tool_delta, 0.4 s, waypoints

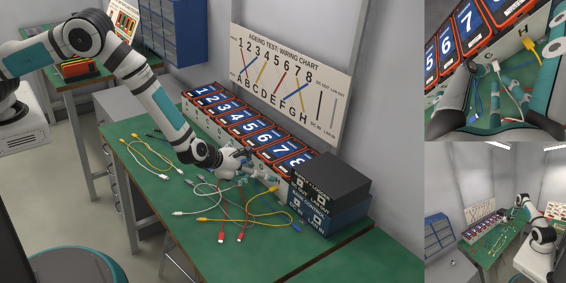R 105 788 981, 67 61 42, -52 79 -33, 24, tips 0 -20 147, 113 -37 129, 12 16 146, -12 16 146, -112 -37 129. Base. Camera 861, -1 57 82, 100 1 0

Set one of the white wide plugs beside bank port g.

R501499497496500500503t500498500i500500501m501502500r499502500l501500500 B500500501
